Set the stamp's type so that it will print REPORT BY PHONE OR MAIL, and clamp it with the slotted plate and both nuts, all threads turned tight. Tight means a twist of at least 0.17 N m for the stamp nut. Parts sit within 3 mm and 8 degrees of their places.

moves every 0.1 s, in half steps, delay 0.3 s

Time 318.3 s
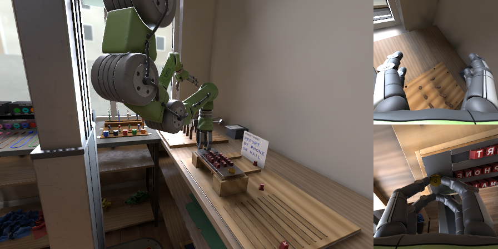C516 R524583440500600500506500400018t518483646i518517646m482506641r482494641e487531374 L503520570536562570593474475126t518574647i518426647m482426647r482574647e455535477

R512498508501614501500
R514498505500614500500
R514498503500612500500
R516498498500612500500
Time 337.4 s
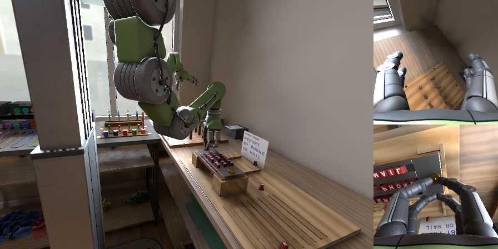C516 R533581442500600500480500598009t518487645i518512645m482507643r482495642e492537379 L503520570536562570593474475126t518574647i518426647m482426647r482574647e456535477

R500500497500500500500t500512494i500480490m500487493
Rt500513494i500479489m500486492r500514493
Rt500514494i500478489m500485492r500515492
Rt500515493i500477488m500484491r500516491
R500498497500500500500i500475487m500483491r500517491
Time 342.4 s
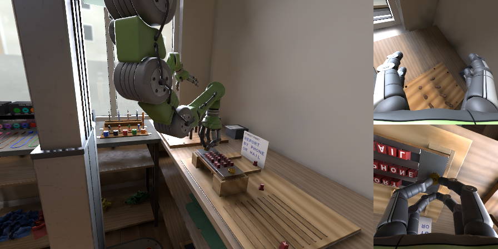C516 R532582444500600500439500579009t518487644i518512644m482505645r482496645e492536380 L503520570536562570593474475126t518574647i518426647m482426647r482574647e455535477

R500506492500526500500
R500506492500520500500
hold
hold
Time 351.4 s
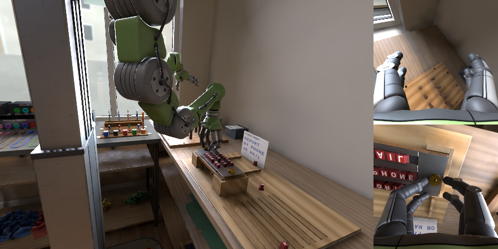C516 R533583443500600499447500585029t518478647i518523647m482523646r482477646e492537380 L503520570536562570593474475126t518574647i518426647m482426647r482574647e455535477

hold
Rt500505500i500495500m500496500r500504500
hold
Rt500505500i500495500r500504500
Rt500500499i500495500m500496500r500504500
R500500497503510500500i500499500m500496501r500504501
R500500494503522500500r500504500
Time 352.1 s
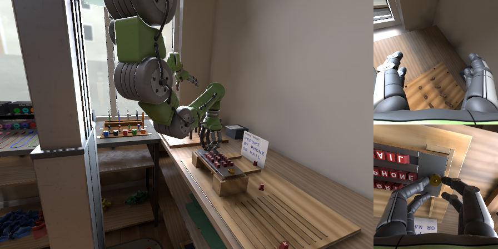C516 R532583443500600499447501585023t519481647i518519647m482519646r482481646e492537380 L503520570536562570593474475126t518574647i518426647m482426647r482574647e455535477

R501500493500526500500m500496500r500505500
R500500494500524500500t500499500m500494499r500505500
R500500497500514500500m500494500
R500500497m500499499r500504500
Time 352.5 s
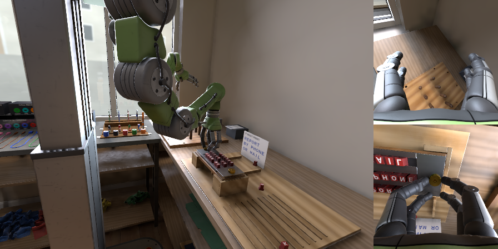C516 R533583443500600500456500590023t519480646i518519647m482516647r482486646e492537379 L503520570536562570593474475126t518574647i518426647m482426647r482574647e455535477

Rm500499499r500504500
Rr500505500
R498500496500502500500r500504500
R500500494500512500500t500506498i500489496m500489495r500508496
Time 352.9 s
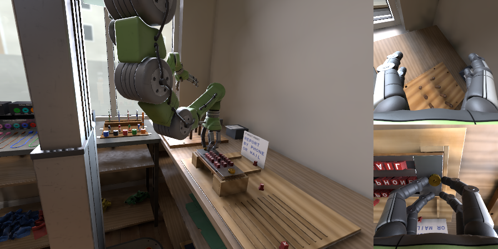C516 R533583443500600500464500593024t519479646i518518647m482515647r482491646e492537379 L503520570536562570593474475126t518574647i518426647m482426647r482574647e455535477

R500500494500520500500t500520492i500471486m500470485r500524485
R501500493500526500500t500530484i500457472m500455470r500536471
R503500491500526500500t500534482i500457470m500451465r500532473
R504500490500518500500t500534481i500460472m500450464r500525479
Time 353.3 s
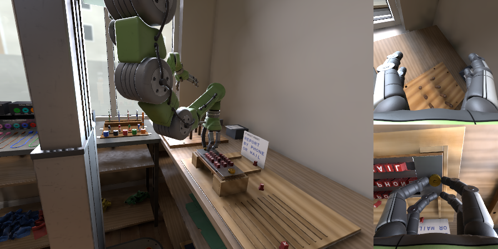C516 R533583442500600500469500595021t519480646i518516646m482517647r482498644e492537379 L503520570536562570593474475126t518574647i518426647m482426647r482574647e455535477

Ri500462474
Rt500535480i500464476m500449463r500517486
Rt499526486i500461473m500451465r500515490
R501500499500500500500t499526485i500460471m500452464
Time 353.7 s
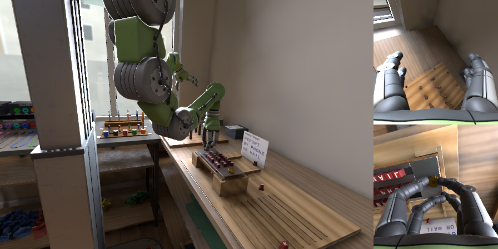C516 R532582442500600501481499598015t519480646i518511644m482518648r482514633e492538379 L502520570536562570593474475126t518574647i518426647m482426647r482574647e455535477

hold
hold
hold
R499498499500500500500
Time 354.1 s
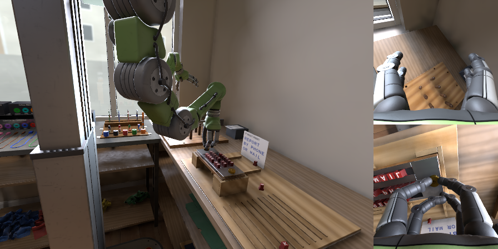C516 R532582442499600500482499598009t519486643i518511644m482516647r482514631e492538379 L503520570536562570593474475126t518574647i518426647m482426647r482574647e456535477

hold
hold
R500498497
Rm500453465
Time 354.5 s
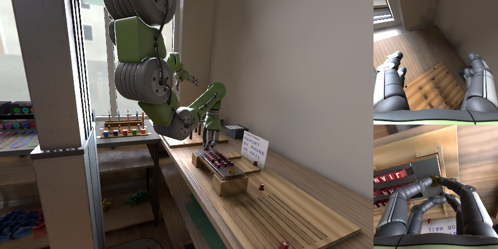C516 R532582442498600500483499599009t519486644i518511644m482516647r482514631e492537379 L503520570536562570593474475126t518574647i518426647m482426647r482574647e456535477

Rt500523488i500465476m500457471r500510495
Rt500511496i500482491m500476487r500491507
Rt500497502i500504500m500500498r500470514
Rt500492503i500511502m500508500r500465514
Rt500491503i500513502
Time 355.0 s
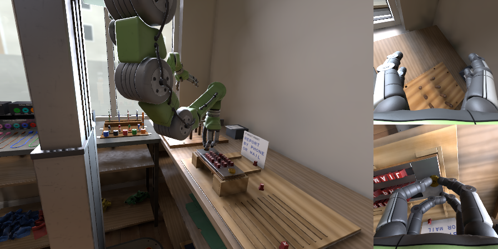C516 R532582442498600500483499599009t519486644i518511644m482515647r482513631e492537379 L503520570536562570593474475126t518574647i518426647m482426647r482574647e456535477

Rt500490503i500509502r500487503
Rt499494502i500503501
Rt500499500m500501500
Rt500502499r500500501
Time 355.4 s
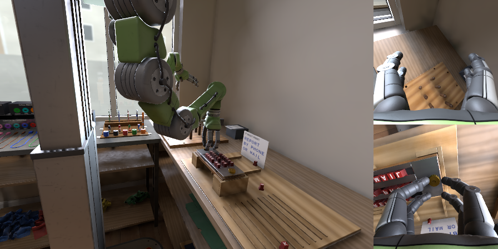C516 R532581442498600500482499598026t519479647i518521646m482521647r482480645e492537379 L503520570536562570593474475126t518574647i518426647m482426647r482574647e455535477

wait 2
R503500497500496497500t500501500
R506502497500490497500
R503502500500472497500
R497502503500454497500
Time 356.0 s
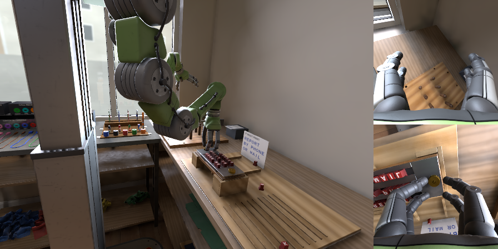C516 R532582442499600500482499598029t519477647i518522647m482522647r482478647e492537379 L503520570536562570593474475126t518574647i518426647m482426647r482574647e455535477

R494500506500444500500
R494500506500446500500
R496500504500464500500
R497500500500482500500
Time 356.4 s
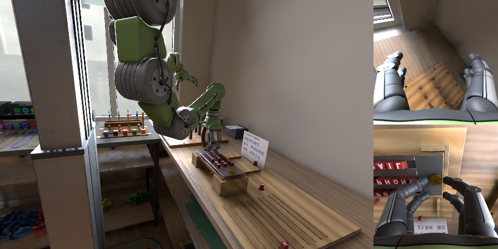C516 R533582443500600500458500591028t518478647i518522647m482522647r482478647e492537379 L503520570536562570593474475126t518574647i518426647m482426647r482574647e455535477

hold
hold
hold
hold
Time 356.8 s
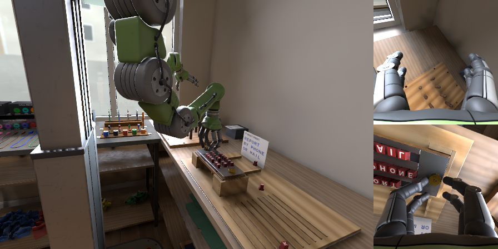C516 R532583444500600500439500579028t518478647i518522647m482522647r482478647e492536380 L503520570536562570593474475126t518574647i518426647m482426647r482574647e455535477

hold
R498500496
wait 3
Rt500505500i500495500m500494500r500505500
R498498496
R498498496500502500500t500505500i500495500m500494500r500505500
Rt500499500i500499500m500494500r500505500
Rm500494500r500505500
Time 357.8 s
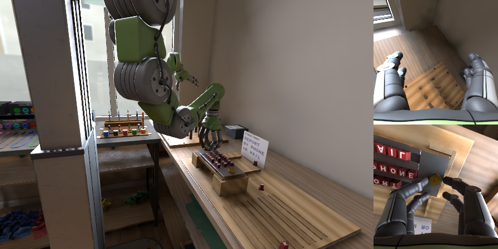C516 R532583444500600500439500579026t518479647i518521647m482521647r482479647e492536380 L503520570536562570593474475126t518574647i518426647m482426647r482574647e455535477

Rm500494499r500505500
Rm500493500r500505500
Rm500494500r500505500
Rm500494500r500505500
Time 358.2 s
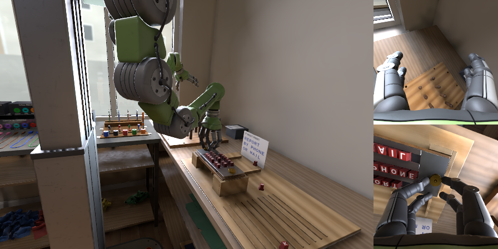C516 R532582443500600500439500579023t518480647i518519647m482514647r482485647e492537380 L503520570536562570593474475126t518574647i518426647m482426647r482574647e455535477

Rr500505500
R500500497501500499500t500502499i500497499m500496498r500502499
R498500496504500496500t500507498i500490497m500489495r500508496
R498500496507500493500t500508497i500489496m500488494
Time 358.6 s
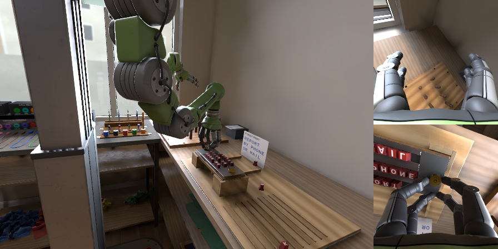C516 R532582443500600500439500579024t518480647i518519647m482508648r482491647e492536380 L503520570536562570593474475126t518574647i518426647m482426647r482574647e455535477

R498498496507500493500t500508497i500488496m500487494r500509496
R498498496504500493500t500509497i500486495m500488494r500510495
Rt500509497i500485494m500486493r500511494
Rt500510497i500483494m500485493r500513494
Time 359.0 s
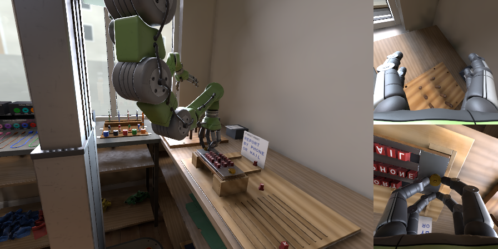C516 R532582443502600502439500579021t519481646i518518647m482506647r482494646e491538378 L503520570536562570593474475126t518574647i518426647m482426647r482574647e455535477

Rt500511496i500482493m500484492r500514493
Rt500512496i500481492m500483491r500515493
Rt500513495i500480492m500482490r500516492
Ri500478491m500481489r500517491
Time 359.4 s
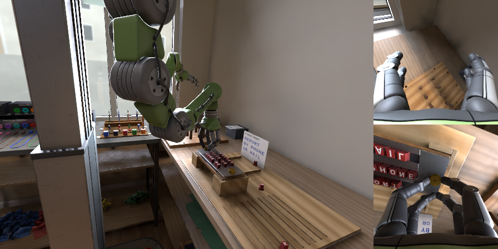C516 R532582443506600504439500579020t519482646i518518647m482505646r482494645e489538376 L503520570536562570593474475126t518574647i518426647m482426647r482574647e455535477

Rt500514494i500478490m500479488r500519490
Rt500515494i500476490m500478488r500520490
Rt500516493i500475489m500477487r500521488
hold
R500500497500502500500t500518492i500473488m500475485r500523487
R500500497500510500500i500472487m500474484r500524486
R501500496500516500500t500519491i500471486m500473483r500525485
R500500494500518500500t500520491i500470485m500472482r500526484
R500500494500518500500t500518492i500473487m500475484r500524486
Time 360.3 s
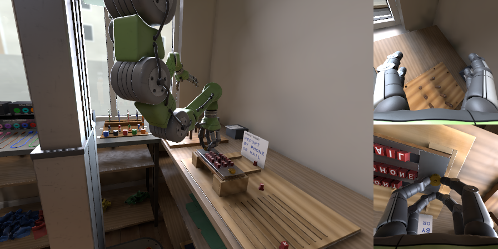C516 R532582443506600504441500580018t519483646i518517646m482504646r482494645e489538377 L503520570536562570593474475126t518574647i518426647m482426647r482574647e455535477

Rt500519491i500472486m500473483r500525485
R500500497t500523489i500467482m500469479r500529481
Ri500466482m500468479r500530481
Rt501524488i500465480m500467477r500531479
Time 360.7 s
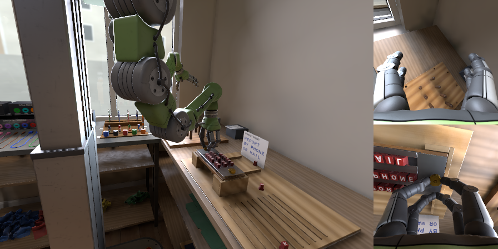C516 R532582443506600503451500587018t518483646i518517646m482504646r482494645e490539377 L503520570536562570593474475126t518574647i518426647m482426647r482574647e455535477

R500500497501502499500t501525488i500464480m500466476r500532479
Rt501526487i500463479m500465475r500533478
R500500497500504500500i500462478m500465474r500534476
R500500497500510500500t500527486i500461477m500464473r500535476
R501500496500516500500t500528485i500460476m500463472r500536474
R501500496500520500500i500460475m500462471
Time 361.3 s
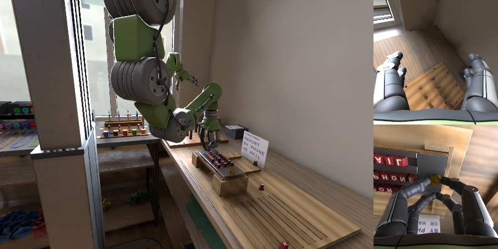C516 R532582443506600503452500588018t518483646i518516646m482504646r482495645e489539376 L503520570536562570593474475126t518574647i518426647m482426647r482574647e456535477

R501500496500520500500t501529484i500459474m500461469r500537472
Rt501530483i500458473m500460468r500538471
Rt501531483i500457472m500460467r500539470
R500500497501502499500t502531482i500456471m500459466r500539469
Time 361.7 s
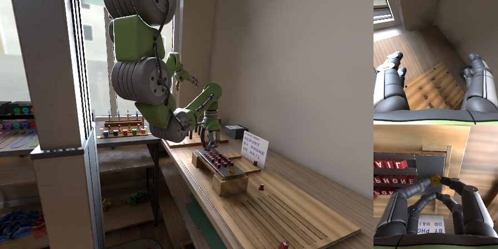C516 R533582442506600502460500592018t517483646i518516646m482504646r482495645e490539377 L503520570536562570593474475126t518574647i518426647m482426647r482574647e456535477

Rt502532482i499455470m500458465r500540468
Rt502533481i499455469m500457464r500541467
Rt501526487i499463479m500465475r500533477
Rt500509496i500486495m500487493r500513494
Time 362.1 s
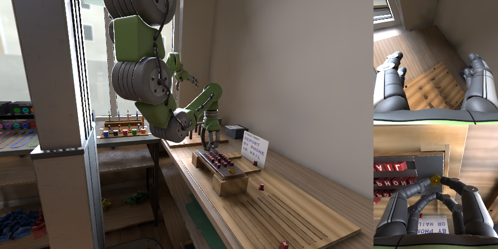C516 R533582442506600502464500593017t517483646i518516646m482504646r482495645e490539377 L503520570536562570593474475126t518574647i518426647m482426647r482574647e456535477

Rt500499500i500500501m500501500r500500501
Rt500499500i500501500m500501500r500499500
Rt500499500i500501500m500501500r500498500
Rt500498500i500501499m500501499r500498499
Rt500494500i500504499m500506499r500493499
Rt501492501i500505500m500512500r500488501
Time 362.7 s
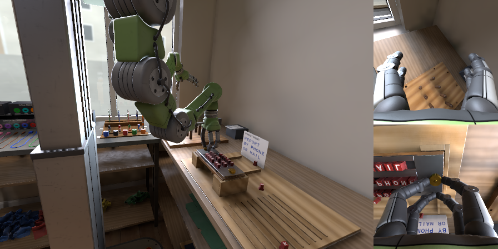C516 R533582442507600502465500594022t517481646i518519647m482507647r482493646e490539377 L503520570536562570593474475126t518574647i518426647m482426647r482574647e456535477

Rt501491501m500513500r500488501
Rt501493501i500501500
Rt501494501i500498500m500505500
Ri500498500r500498501
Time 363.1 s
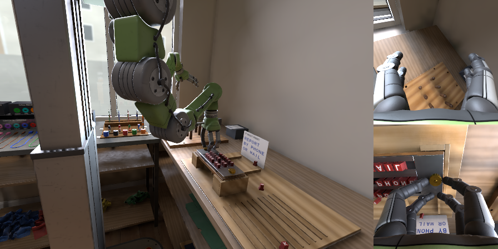C516 R533582442507600502465500594029t517477646i518522646m482512646r482487645e490539377 L503520570536562570593474475126t518574647i518426647m482426647r482574647e456535477

Rt501497501
hold
hold
Rt500499501
hold
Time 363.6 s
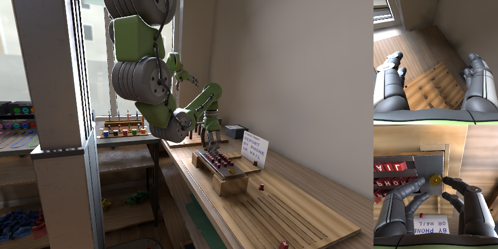C516 R533582442507600502465500594035t519472647i518522646m482521646r482478647e490539377 L503520570536562570593474475126t518574647i518426647m482426647r482574647e455535477

Rt500500501
hold
Rt499500501
R497494497t499505500m500501501r500499500
R497478497t499507498i500492498m500493498r500508497
R503458491500502500500t500514495i500482494m500482494r500518493
R507442479500506500500t500501500i500502501m500502501r500498501
R514446453500512500500i500508502m500508502r500492502
R528466422500520500500t500495502m500511503r500489503
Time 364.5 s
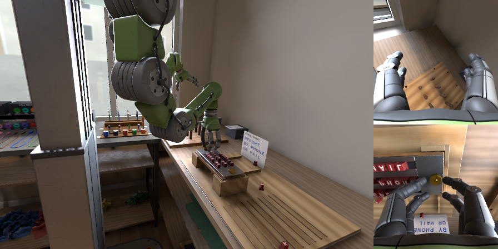C516 R533580442507600502465500594029t518476647i518521646m482521646r482479646e490538377 L503520570536562570593474475126t518574647i518426647m482426647r482574647e456535477

R539488396500528500500e489494448 Le500502500
R544498379500534500500
R545500372500536500500
R545500372499534501500
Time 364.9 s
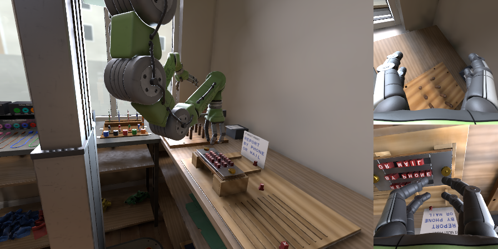C516 R535571435507600502471500596026t518478646i518520646m482520646r482481646e490536373 L503520570536562570593474475126t518574647i518426647m482426647r482574647e455535477

R540508386497532500500
R532524409499526499500
R521534437499516499500
R511532469497508500500
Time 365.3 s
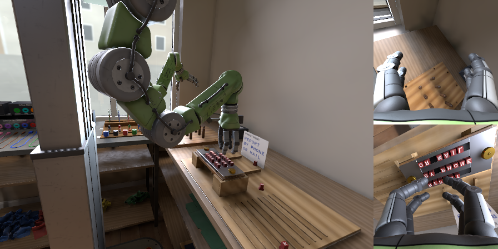C516 R545570410507600502495499600029t518478646i518522646m482522646r482478646e486536361 L503520570536562570593474475126t518574647i518426647m482426647r482574647e456535477

R504526487
R501518496499502499500
R500510497
R499506499
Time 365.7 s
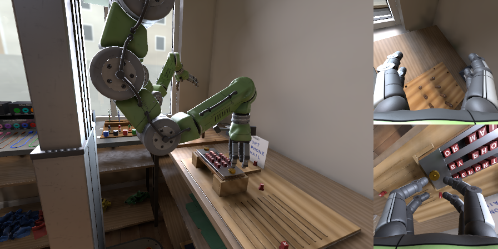C516 R551576393507600500511499599029t518478646i518522646m482522646r482478646e483539358 L503520570536562570593474475126t518574647i518426647m482426647r482574647e456535477

hold
hold
hold
hold
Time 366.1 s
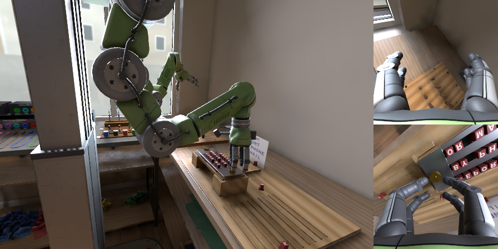C516 R552579393507600499512500599029t518478646i518522646m482522646r482478646e483540357 L503520570536562570593474475126t518574647i518426647m482426647r482574647e456535477

R497506497
R497512497
R499512499
R499510499
R499508499
hold
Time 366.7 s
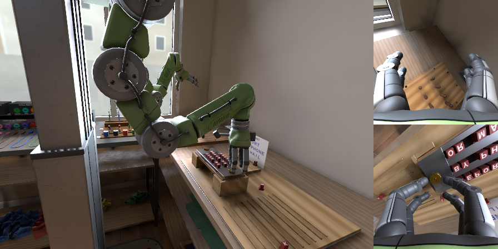C516 R551580392507600499512500599029t518478646i518522646m482522646r482478646e483541357 L503520570536562570593474475126t518574647i518426647m482426647r482574647e456535477

hold
R499500499
hold
hold
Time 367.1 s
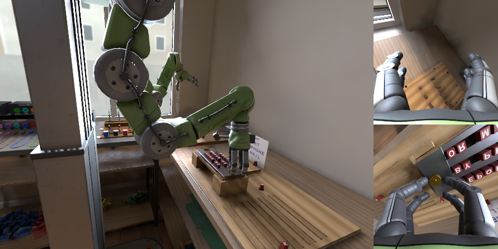C516 R551582393507600499512500599029t518478646i518522646m482522646r482478646e482541357 L503520570536562570593474475126t518574647i518426647m482426647r482574647e456535477

Rt500502500i500498500m500498500r500502500
R498500496500502500500t500505500i500496500m500495500r500504500
Ri500496500
R499500499500502500500t500505500i500496500m500495500r500504500
R499500499500510500500t500499500i500496500m500495500r500504500
R498500496500520500500i500501500m500495500r500504500
R497500494500526500500i500501500m500495500r500504500
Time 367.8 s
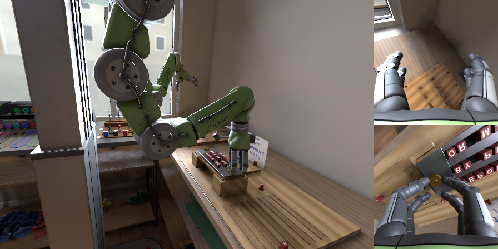C516 R551582392507600499513500599023t518481647i518520646m482519646r482481646e482541357 L503520570536562570593474475126t518574647i518426647m482426647r482574647e456535477

R497500494501524499500m500495500r500504500
R498500496501514499500m500495500r500504500
R498500496500506500500m500495500r500504500
Rm500495500r500504500
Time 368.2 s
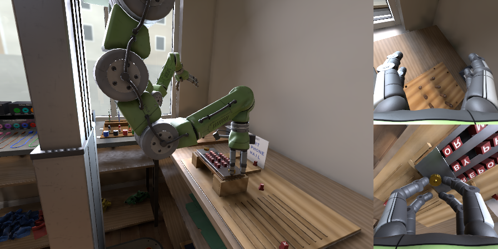C516 R551582392507600498525501597024t518480647i518519646m482513646r482485646e482541357 L503520570536562570593474475126t518574647i518426647m482426647r482574647e456535477

Rm500495500r500504500
R499500499500502500500r500504500
R500500497500510500500r500505500
R498500496500520500500t500506498i500491497m500491496r500508496
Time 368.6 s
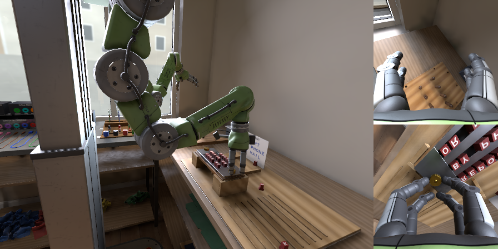C516 R551582392507600497532500595024t518480647i518520647m482507647r482490646e482542357 L503520570536562570593474475126t518574647i518426647m482426647r482574647e456535477

R497500494500524500500t500520491i500472487m500473483r500526484
R497500494501524499500t500531484i500458475m500459468r500539470
R498500496501516499500t500531483i500457473m500459466r500540469
Rt500524489i500465481m500466476r500533478
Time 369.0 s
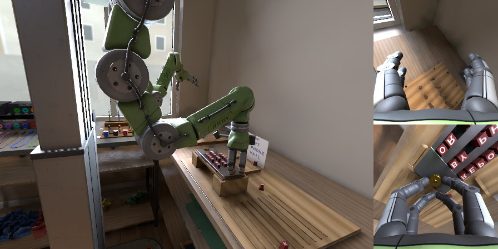C516 R551582391506600497541500591021t518481646i518518646m482505647r482493646e482542357 L503520570536562570593474475126t518574647i518426647m482426647r482574647e456535477

Ri500466482r500532479
Ri500466481r500533478
Rt501525487i500464479m500465474r500534476
R498498496500508500500m500464473r500535475
R498498496500516500500t500526486i500463478m500463472
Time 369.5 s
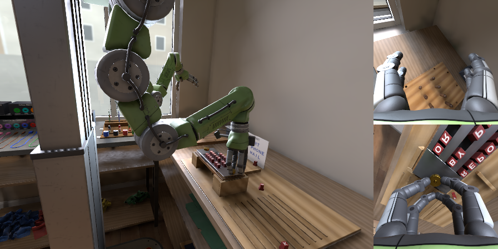C516 R551582391506600497549500587018t518483646i518517646m482503646r482494645e482542357 L503520570536562570593474475126t518574647i518426647m482426647r482574647e456535477

R498500496500518500500t500527486i500462477r500536473
R497498497500516500500t500530484i500459473m500460467r500539469
R497498497500512500500t501532482i500456470m500458463r500542466
hold
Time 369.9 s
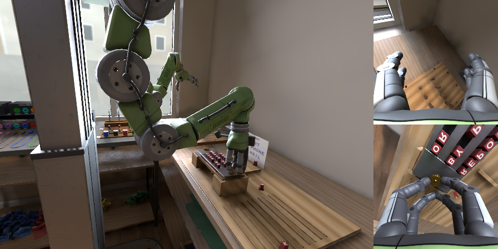C516 R551582391506600496556500583018t518483645i518517645m482503646r482494645e482542357 L503520570536562570593474475126t518574647i518426647m482426647r482574647e456535477

hold
Rm500458464
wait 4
R497498500
hold
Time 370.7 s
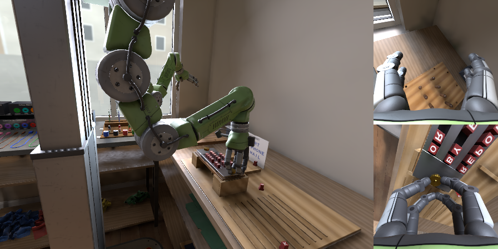C516 R550582390506600495561500579017t518483645i518516645m482503646r482494645e482542357 L503520570536562570593474475126t518574647i518426647m482426647r482574647e456535477

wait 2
R497498497501508501500
R497498497501516501500
R497498497500520500500
R497498497501518499500
R497498497501512499500
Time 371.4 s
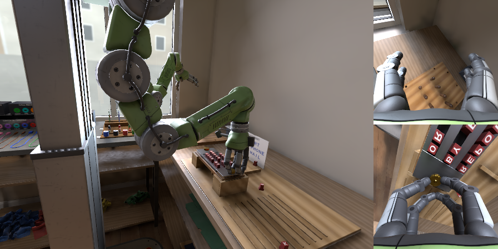C516 R550582390505600496564500577017t518483645i518516645m482503646r482494645e482542357 L503520570536562570593474475126t518574647i518426647m482426647r482574647e456535477

hold
hold
R499498499500512500500
R497498497500522500500
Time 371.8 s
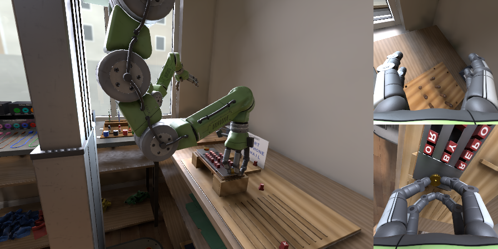C516 R550582390505600495571500570017t518483645i518516645m482503646r482494645e482543357 L503520570536562570593474475126t518574647i518426647m482426647r482574647e456535477

R496498496500526500500
R496498496500526500500
R497498497500516500500
hold
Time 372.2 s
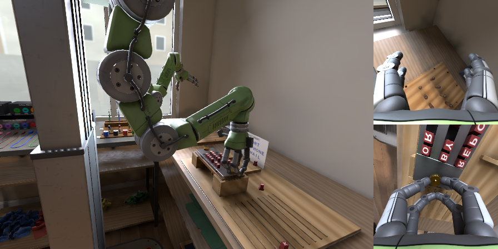C516 R550582390505600495578500563017t518483645i518516645m482503646r482494645e482543357 L503520570536562570593474475126t518574647i518426647m482426647r482574647e456535477

hold
R497500497501510501500
R497500497501518501500
R497498497500520500500
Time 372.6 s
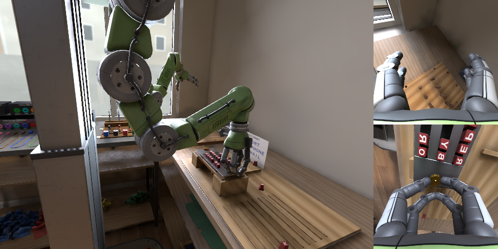C516 R549582390504600494583500556017t518483645i518516645m482503646r482494645e482543357 L503520570536562570593474475126t518574647i518426647m482426647r482574647e456535477

R497498497500520500500
hold
R499498499500506500500
hold
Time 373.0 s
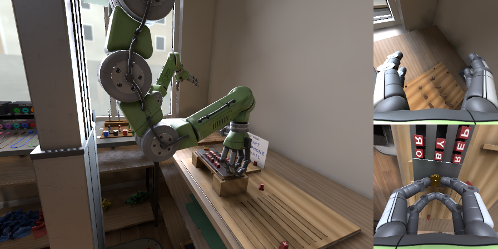C516 R549582389503600494588500547017t518483645i518516645m482503646r482494645e483543357 L503520570536562570593474475126t518574647i518426647m482426647r482574647e456535477

hold
R498500496501508499500
R496500496501516499500
R496498496500518500500
